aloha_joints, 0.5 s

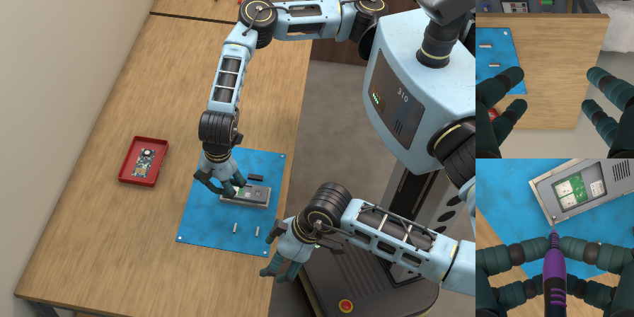R joints 96 16 -103 77 -82 79 113, 518 -36 73, 0 1 -100, -61 79 1, 3, tips 18 -10 107, 19 9 108, -19 5 109, -19 -5 109. L joints 123 67 -116 119 96 -70 -69, 479 233 177, 31 -17 -94, 49 87 0, 58, tips 19 37 131, 19 -36 131, -19 -37 131, -19 36 131. Torso joints 658. Base. Camera 707 680 1135, -19 -59 -79, -95 31 0
[2.154, 1.170, -2.019, 2.070, 1.678, -1.215, -1.210, 0.52, 0.019, 0.037, 0.131, 0.019, -0.036, 0.131, -0.019, -0.037, 0.131, -0.019, 0.036, 0.131, 1.669, 0.279, -1.797, 1.351, -1.433, 1.387, 1.965, 0.03, 0.018, -0.010, 0.107, 0.019, 0.009, 0.108, -0.019, 0.005, 0.109, -0.019, -0.005, 0.109, 0.658, 0.000, 0.000, 0.000]

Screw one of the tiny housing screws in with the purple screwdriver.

[2.155, 1.171, -2.018, 2.069, 1.680, -1.217, -1.211, 0.52, 0.019, 0.037, 0.132, 0.019, -0.037, 0.131, -0.019, -0.037, 0.131, -0.019, 0.037, 0.131, 1.714, 0.307, -1.856, 1.372, -1.395, 1.355, 2.846, 0.00, 0.018, 0.000, 0.099, 0.025, -0.006, 0.094, -0.019, -0.013, 0.092, -0.019, 0.013, 0.092, 0.657, 0.000, 0.000, 0.000]
